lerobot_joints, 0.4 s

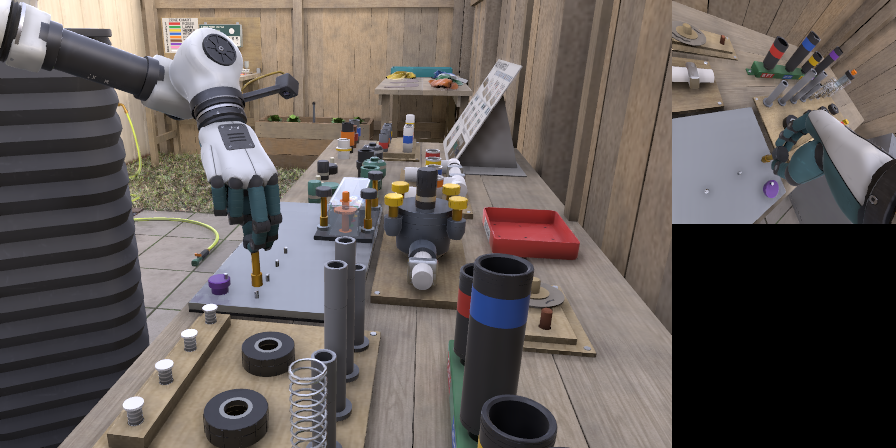R joints -28 56 102 13 -76 106, 272 -580 96, -1 0 -100, 12 -99 0, 19, tips 15 28 124, 23 61 125, 6 62 125, -10 41 57, -22 41 52. Torso joints 450. Base. Camera 127 -1180 326, 36 87 -33, 92 -39 0
{"j1.pos": -28.2, "j2.pos": 56.1, "j3.pos": 101.8, "j4.pos": 13.3, "j5.pos": -75.6, "j6.pos": 105.9, "grip.pos": 20, "thumb_x.pos": 15.5, "thumb_y.pos": 28.1, "thumb_z.pos": 124.2, "index_x.pos": 23.3, "index_y.pos": 61.4, "index_z.pos": 125.0, "middle_x.pos": 6.1, "middle_y.pos": 62.3, "middle_z.pos": 125.3, "ring_x.pos": -9.7, "ring_y.pos": 41.3, "ring_z.pos": 56.7, "little_x.pos": -21.7, "little_y.pos": 41.2, "little_z.pos": 51.6, "t1.pos": 450.1, "forward.pos": 0.0, "left.pos": 0.0, "turn_left.pos": 0.0}

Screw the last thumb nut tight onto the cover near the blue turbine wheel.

{"j1.pos": -26.6, "j2.pos": 53.9, "j3.pos": 102.9, "j4.pos": 11.1, "j5.pos": -74.9, "j6.pos": 100.7, "grip.pos": 4, "thumb_x.pos": 15.4, "thumb_y.pos": 41.1, "thumb_z.pos": 121.2, "index_x.pos": 22.6, "index_y.pos": 57.7, "index_z.pos": 124.2, "middle_x.pos": 5.8, "middle_y.pos": 54.9, "middle_z.pos": 122.3, "ring_x.pos": -10.3, "ring_y.pos": 42.8, "ring_z.pos": 55.9, "little_x.pos": -21.5, "little_y.pos": 41.4, "little_z.pos": 51.2, "t1.pos": 450.1, "forward.pos": -0.1, "left.pos": 0.0, "turn_left.pos": 0.0}
